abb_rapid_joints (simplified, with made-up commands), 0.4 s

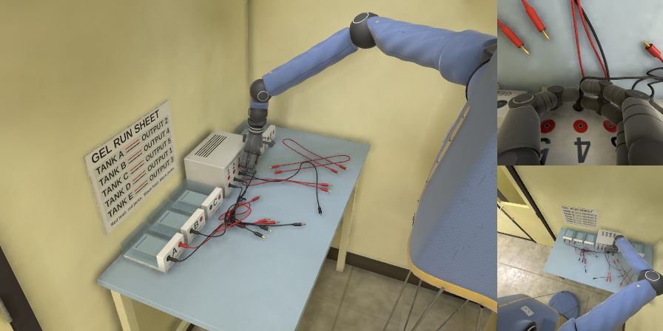R joints 88 42 -121 77 -50 8 28, 869 -385 42, 8 12 -99, -17 98 10, 2, tips 0 -13 159, 15 10 160, -15 12 161. Torso joints 902. Base. Camera 136 843 1016, 43 -71 -55, -86 -51 -2
MoveAbsJ [87.8,41.9,-120.9,77.2,-50.3,7.6,28.3], v10, fine, tool0;
g_MoveTo 1.6;
Set_thumb [0.0,-13.1,158.9];
Set_index [15.2,9.9,159.9];
Set_middle [-15.2,12.3,160.7];
Set_torso [902.2];
Set_base [0.0,0.0,0.0];

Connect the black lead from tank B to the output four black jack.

MoveAbsJ [87.9,42.1,-120.8,77.6,-50.3,7.4,28.3], v10, fine, tool0;
g_MoveTo 0.0;
Set_thumb [0.0,-8.3,155.4];
Set_index [15.2,6.8,158.1];
Set_middle [-15.2,6.2,157.7];
Set_base [0.1,0.0,0.0];
